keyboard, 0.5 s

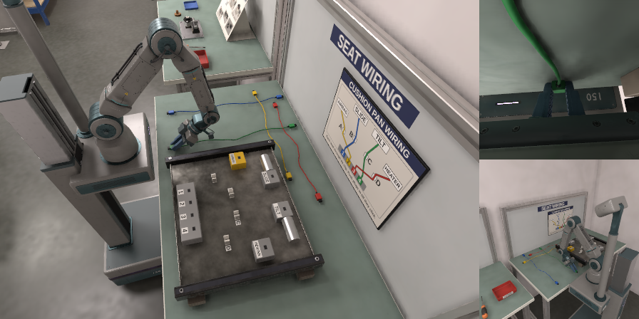R -290 902 832, -74 64 -20, 26 0 -96, 18. Base. Camera 918, 0 77 64, 100 0 0

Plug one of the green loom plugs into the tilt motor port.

> d53 r70 s45 i2 l8 x18
